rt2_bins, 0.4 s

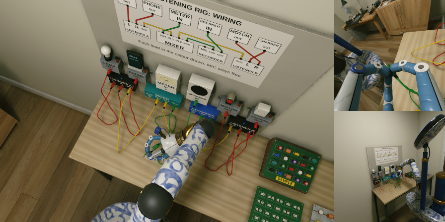R 405 61 218, -53 67 -52, 68 -3 -73, 5, tips 0 -7 128, 12 5 133, -12 4 133. Base. Camera 199 -93 1282, 35 13 -93, 38 -92 1

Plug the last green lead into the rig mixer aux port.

0 131 129 190 177 166 60 255 128 127 129 130 129 129 126 129 129 128 128 128
